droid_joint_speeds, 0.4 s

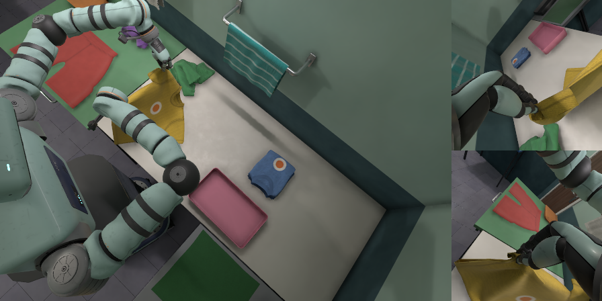R joints 106 16 -75 102 101 -60 35, 297 206 241, -1 0 -100, -5 100 0, 0, tips 12 33 105, 18 42 105, 3 41 105. L joints 63 70 -38 90 134 -89 -15, 533 265 244, 0 0 -100, -33 95 0, 0, tips 13 -32 105, 18 -41 105, 3 -39 104. Torso joints 224. Base. Camera 352 -302 1037, 24 21 -95, 84 -54 10

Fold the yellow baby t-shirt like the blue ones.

[0.23, -0.10, 0.11, -0.23, 0.24, -0.11, 0.03, 1.00, 0.000, 0.000, 0.000, 0.000, 0.000, 0.000, 0.000, 0.000, 0.000, 0.21, 0.04, 0.00, -0.13, 0.20, -0.23, 0.06, 1.00, 0.000, 0.000, 0.000, 0.000, 0.000, 0.000, 0.000, 0.000, 0.000, 0.000, 0.000, 0.000, 0.000]
